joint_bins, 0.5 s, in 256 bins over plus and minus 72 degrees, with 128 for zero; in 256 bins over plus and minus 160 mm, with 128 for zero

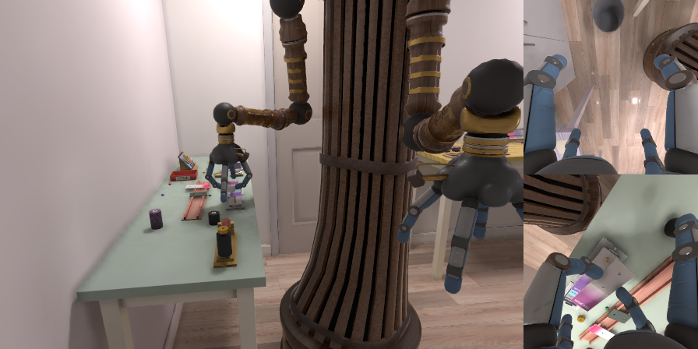R joints -14 -25 21 124 8 -100 46, 347 -329 71, 0 -1 -100, 64 -76 1, 39, tips 0 -31 163, 136 0 166, 0 27 162, -136 0 165. L joints 24 4 6 110 0 -114 61, 492 466 147, 0 0 -100, 0 -100 0, 195, tips 0 110 179, 110 0 179, 0 -110 179, -110 0 179. Torso joints 567. Base. Camera 1095 537 445, -70 -65 -27, -67 74 -4

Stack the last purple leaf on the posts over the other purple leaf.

124 123 128 123 129 138 121 47 128 128 128 128 128 128 128 128 128 128 128 128 128 128 128 128 128 128 128 255 128 128 128 128 128 128 128 128 128 128 128 128 129 128 128 128
